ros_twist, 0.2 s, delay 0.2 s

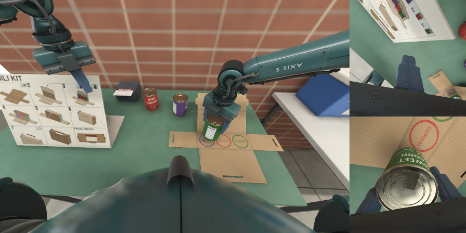R 409 -143 914, 0 -2 -100, -74 -68 2, 73. L 422 293 1062, 0 0 -100, 64 -76 0, 0. Base. Head 2 48. Camera 108 3 1286, 67 2 -74, 3 -100 0

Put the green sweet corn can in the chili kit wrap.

right_twist: {linear: {x: 0.000, y: 0.000, z: 0.000}, angular: {x: 0.00, y: 0.00, z: 0.00}}
right_gripper: {position: 0.060}
left_twist: {linear: {x: 0.000, y: 0.000, z: 0.000}, angular: {x: 0.00, y: 0.00, z: 0.00}}
left_gripper: {position: 0.000}
cmd_vel: {linear: {x: -0.033, y: -0.069}, angular: {z: -0.32}}
head: {pan: 0.00, tilt: 0.00}
